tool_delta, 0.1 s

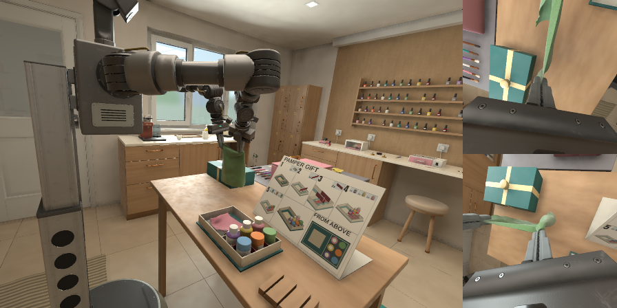R 58 193 968, 3 87 49, 86 23 -46, 2. L -38 208 1104, 22 97 4, -79 20 -58, 2. Base. Camera 466, 2 22 97, 100 -8 0

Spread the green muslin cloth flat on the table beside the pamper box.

R497504507499500502498 L500496498500493502499 B500500500
